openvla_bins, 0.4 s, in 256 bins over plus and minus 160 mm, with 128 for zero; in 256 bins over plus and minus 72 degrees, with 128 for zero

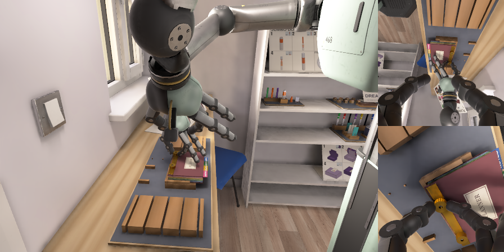R -45 86 787, 0 93 38, 88 18 -44, 13, tips 0 -17 144, 23 95 136, 0 14 146, -23 92 138. L -18 4 467, 6 54 84, -100 -3 9, 30, tips 0 25 145, 23 -103 129, 0 -23 146, -23 -102 129. Base. Camera 455, 0 -92 -38

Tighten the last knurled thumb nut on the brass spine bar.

128 128 128 128 147 135 31 128 112 135 128 132 125 128 150 139 128 133 125 128 128 128 128 128 128 61 128 128 128 128 128 128 128 128 128 128 128 128 128 128 128
